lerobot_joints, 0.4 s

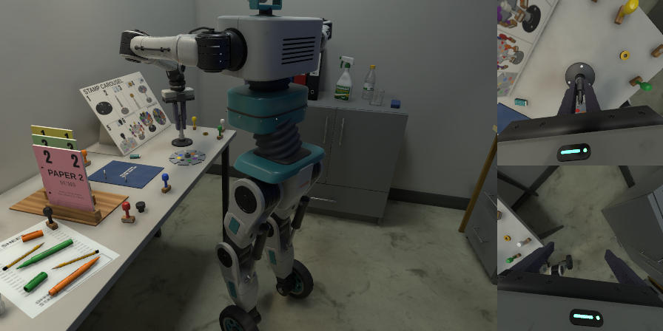R joints 105 70 -108 94 -85 85 -140, 457 -428 955, 0 0 -100, -30 -95 0, 128. L joints 89 14 -110 79 94 -70 48, 491 51 838, -1 0 -100, -28 -96 0, 17. Torso joints 385. Base. Camera -628 837 1313, 60 -67 -44, -74 -68 2
{"right_j1.pos": 105.1, "right_j2.pos": 69.9, "right_j3.pos": -108.5, "right_j4.pos": 93.5, "right_j5.pos": -85.0, "right_j6.pos": 85.2, "right_j7.pos": -140.0, "right_grip.pos": 100, "left_j1.pos": 89.4, "left_j2.pos": 13.8, "left_j3.pos": -110.4, "left_j4.pos": 79.1, "left_j5.pos": 94.1, "left_j6.pos": -70.2, "left_j7.pos": 48.5, "left_grip.pos": 14, "t1.pos": 384.9, "forward.pos": 0.0, "left.pos": 0.0, "turn_left.pos": 0.0}

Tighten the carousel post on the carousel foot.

{"right_j1.pos": 105.2, "right_j2.pos": 69.9, "right_j3.pos": -108.5, "right_j4.pos": 93.6, "right_j5.pos": -85.0, "right_j6.pos": 85.3, "right_j7.pos": -139.9, "right_grip.pos": 100, "left_j1.pos": 89.5, "left_j2.pos": 14.1, "left_j3.pos": -110.4, "left_j4.pos": 79.9, "left_j5.pos": 93.3, "left_j6.pos": -70.4, "left_j7.pos": -3.1, "left_grip.pos": 6, "t1.pos": 384.4, "forward.pos": -0.1, "left.pos": 0.0, "turn_left.pos": 0.0}
